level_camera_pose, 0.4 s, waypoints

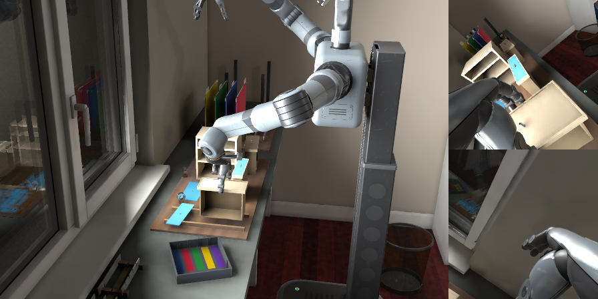R -50 320 2200, 0 100 0, -98 0 19, 96, tips 17 -13 122, 29 106 123, 6 107 125, -18 107 121. L 1 813 1705, 0 100 1, -18 1 -98, 70, tips 17 -4 124, 28 -91 125, 6 -91 124, -14 -43 56. Base. Camera 967, 0 37 93, 100 -1 0
R487580800500600500402500519096t500500500i500500500m500500500r500500500 L500703676500600501482501402070t500500500i500500500m500500500r500500500 B500500500

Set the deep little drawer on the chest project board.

R488580800 L501704675500600500481500402056t503460494i499520499m500520497
